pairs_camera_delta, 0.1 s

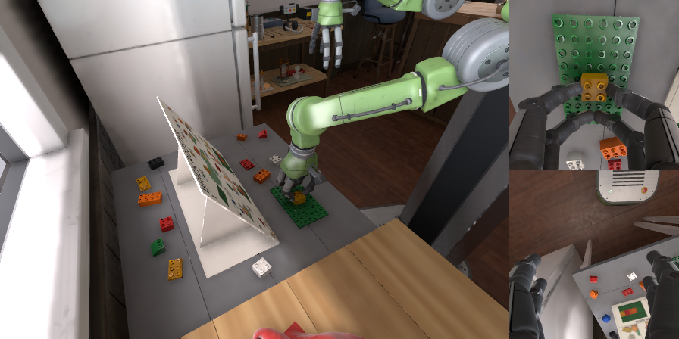R 223 -366 805, 5 75 66, 12 65 -75, 126, tips 18 -74 147, 18 74 147, -18 74 147, -18 -74 147. L 115 61 716, 0 70 71, -89 32 -32, 26, tips 18 20 146, 18 -21 146, -18 -6 142, -18 6 142. Base. Camera 559, -5 -75 -66

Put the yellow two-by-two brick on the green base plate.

R: position x=+0 y=+0 z=+0 | L: position x=+3 y=+6 z=+5 rotation rx=+0.0 ry=+0.1 rz=-0.1 grip=-15 thumb thumb_x=+0 thumb_y=-17 thumb_z=-7 index index_x=+0 index_y=+26 index_z=-10 middle middle_x=+0 middle_y=+9 middle_z=-4 ring ring_x=+0 ring_y=-8 ring_z=-4 | base forward=+0 left=+0 turn_left=+0.0
